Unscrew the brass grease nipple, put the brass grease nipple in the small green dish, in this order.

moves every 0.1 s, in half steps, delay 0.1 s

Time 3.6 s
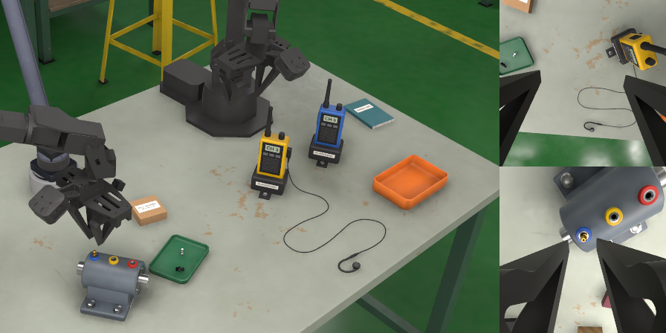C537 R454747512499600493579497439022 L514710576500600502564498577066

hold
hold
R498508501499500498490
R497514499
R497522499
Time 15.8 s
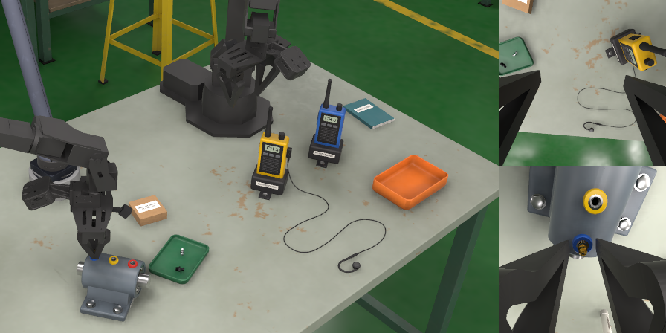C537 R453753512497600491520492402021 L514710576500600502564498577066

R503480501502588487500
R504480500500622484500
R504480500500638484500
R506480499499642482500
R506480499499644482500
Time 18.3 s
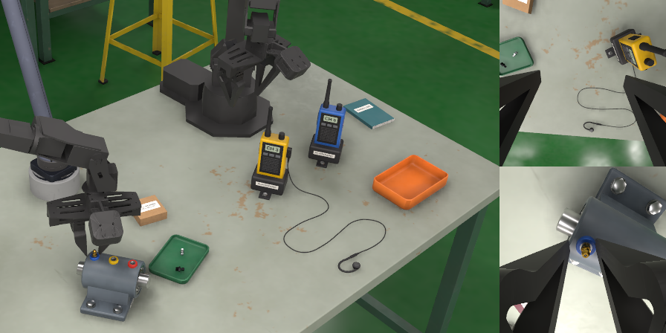C537 R453753512497600491595506531021 L514710576500600502564498577066

R507480501501598486500
R507480501501556490500
R507480501502522492500
hold
hold
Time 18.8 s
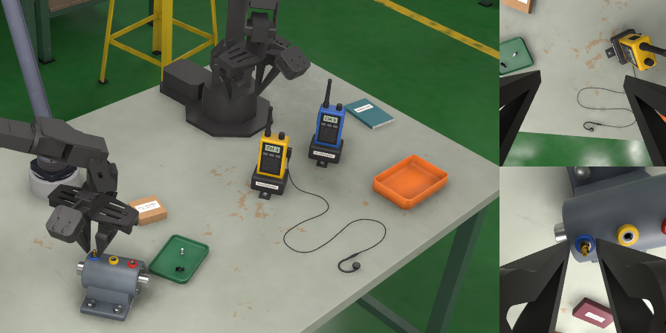C537 R453753512497600491595500469021 L514710576500600502564498577066

R506480499503502494479
hold
hold
R505480502502500495500
R504480503502492495500
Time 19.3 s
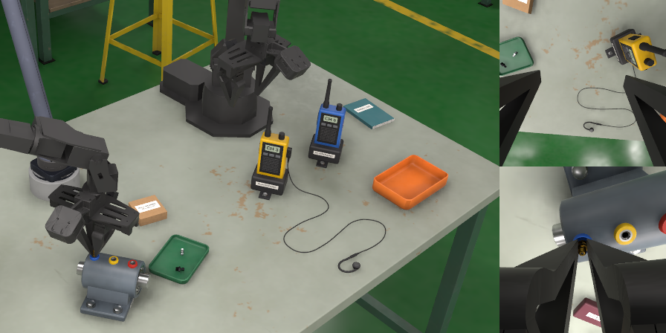C537 R454753512497600492595500468006 L514710576500600502564498577066

R505480502502456499500
R505480502503412501500
R505480502503378505500
R505480502504362507500
R506480503504358507500
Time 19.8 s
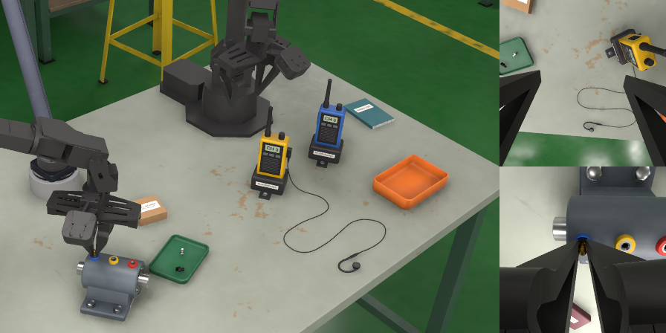C537 R454753511498600492600503505006 L514710576500600502564498577066

R506480503504356507500
R506480503502358508500
R506480503502358508500
R505480504502356508500
R505480504502356508500
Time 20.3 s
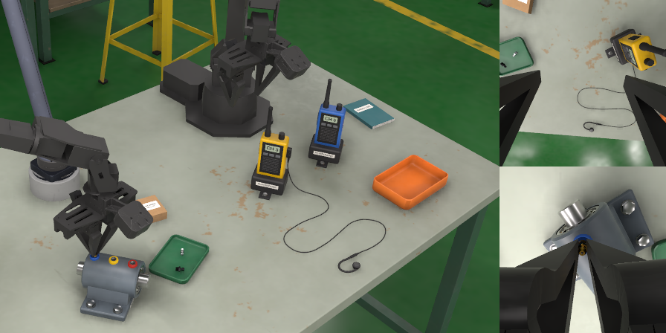C537 R454753512498600492550508586006 L514710576500600502564498577066

R505480504502356508500
R505480504502356508500
R504480503502356508500
R504480503502358508500
R503480501502358508500
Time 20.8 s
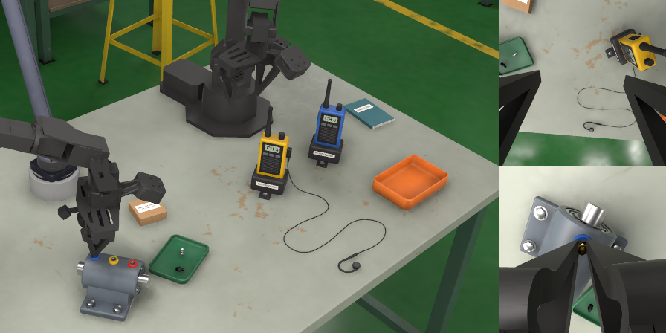C537 R455753512498600492453506588006 L514710576500600502564498577066

R503480501502358508500
R503480501502356508500
R502480499502356508500
R502480499502356508500
R503480498502358508500
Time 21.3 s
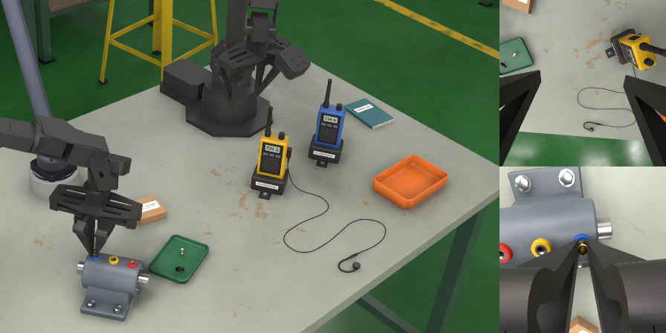C537 R454753513498600492400498507006 L514710576500600502564498577066

R503480498504358507500
R503480498503358505500
R503480498503358505500
R503480498503358505500
R505480497503356505500
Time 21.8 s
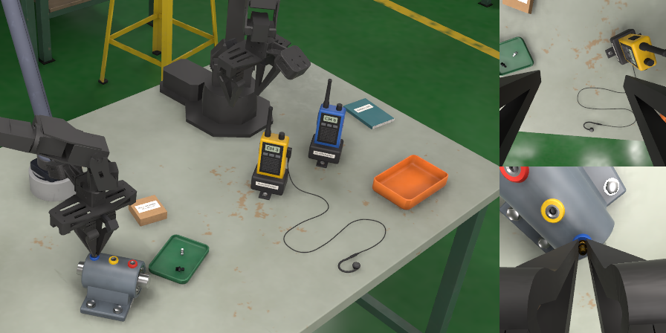C537 R454753512497600492441491420006 L514710576500600502564498577066

R505480497505364504500
R505480497504402503500
R506480499503446498515
hold
hold
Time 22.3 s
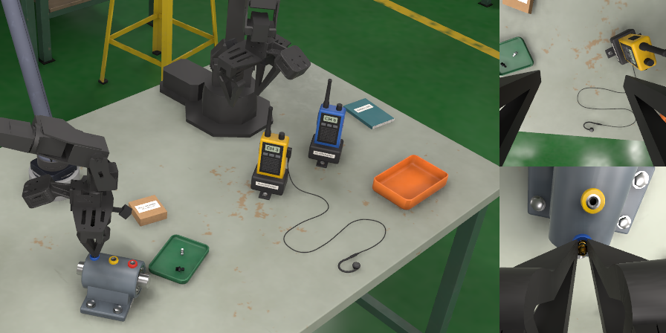C537 R454753512497600491518492402012 L514710576500600502564499577066

hold
R504480500502506492500
R504482500501544490500
R504482500501588486500
R503482498500622484500
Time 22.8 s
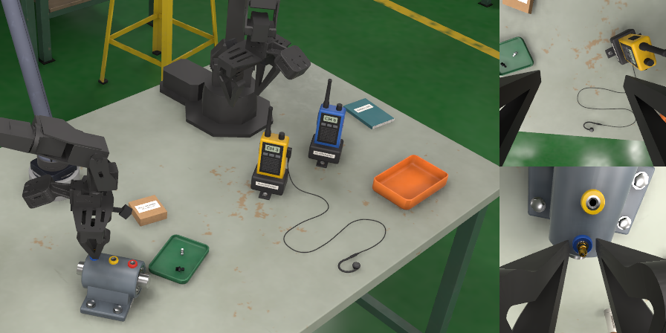C537 R454753512497600491509492401021 L514709576500600502564499577066

R503482498500636484500
R505480497500642484500
R505480497499644482500
R505480497499644482500
R505480497499644482500
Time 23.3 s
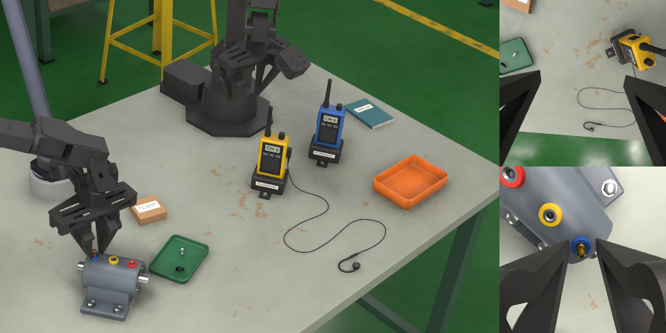C537 R454753512497600491424492435021 L514709576500600502564499577066

R506480499500642484500
R506480499500642484500
R506480499500642484500
R504480500500644484500
R505480502499644482500
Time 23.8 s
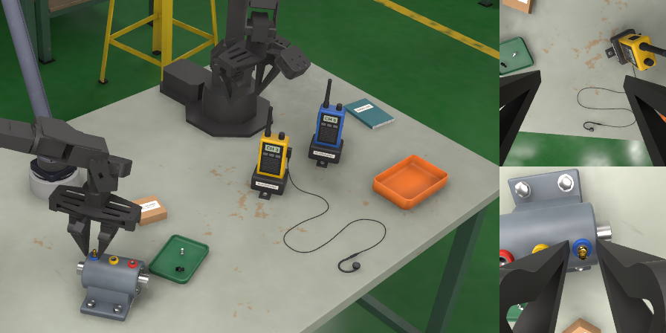C537 R454753512497600491404500529021 L514709576500600502564499577066

R505480502499644482500
R505480502499644482500
R505480502500642484500
R505480502500642484500
R505480502500642484500
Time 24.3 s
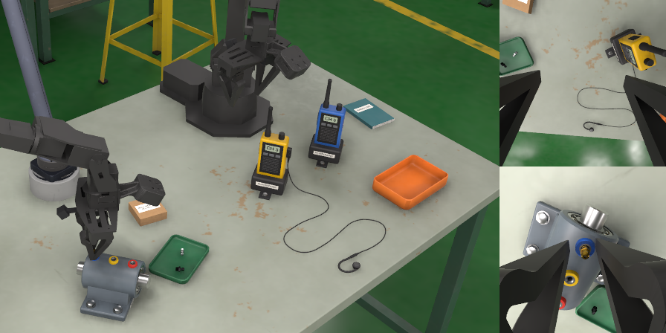C537 R454753511497600491474508596021 L514709576500600502564499577066

R505480502500644484500
R505480502499644482500
R505480502499644482500
R505480502499642482500
R505480502499642482500
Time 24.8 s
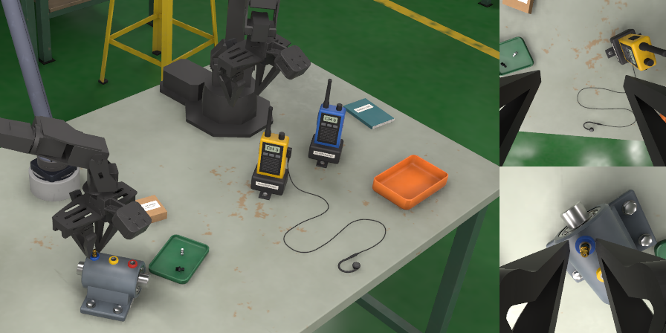C537 R454753512497600491568508573021 L514709576500600502564499577066

R504480503500642484500
R504478503500642484500
R504478503500634484500
R505478502499598487500
R505478502501556490500
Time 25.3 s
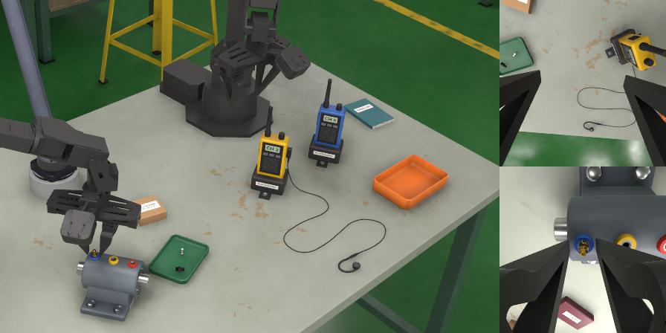C537 R454753512497600492599502484021 L514709576500600502564499577066

hold
hold
R505478502502502495479
hold
hold
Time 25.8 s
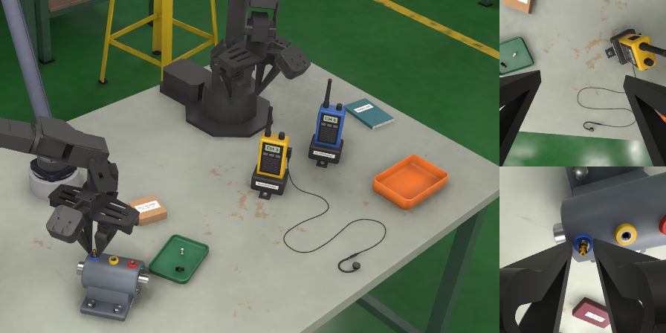C537 R454753512497600492595500469012 L514709576500600502564499577066

hold
R505480502502494495500
R506480503503456498500
R508480502503412501500
R508480502505378504500
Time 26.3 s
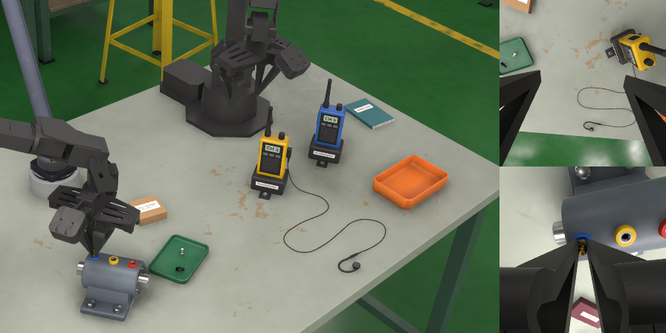C537 R454753511497600491598501480006 L514709576500600502564499577066

R508480502503364505500
R506480503504358507500
R507480505504358507500
R507480505504356507500
R506480503504358507500
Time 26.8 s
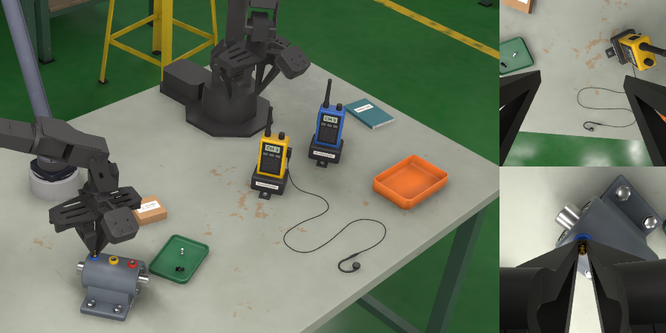C537 R454753512498600492573507568006 L514709576500600502564499577066

R506480503502358508500
R506480503502358508500
R505480504502356508500
R505480504502356508500
R505480504502356508500
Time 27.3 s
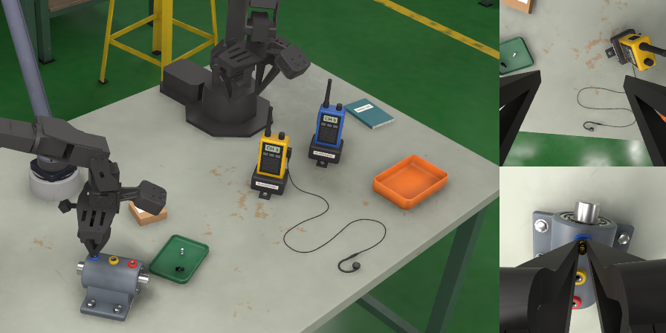C537 R455753512498600492481507598006 L514709576500600502564499577066

R504480503502358508500
R504480503502358508500
R503480501502358508500
R503480501502358508500
R503480501502358508500
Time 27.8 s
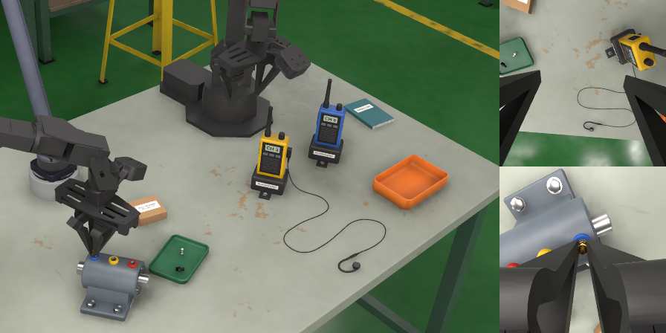C537 R454753513498600492407501537006 L514709576500600502564499577066

R503480501504358507500
R502480499504358507500
R502480499503358505500
R502480499503358505500
R503480498503356505500
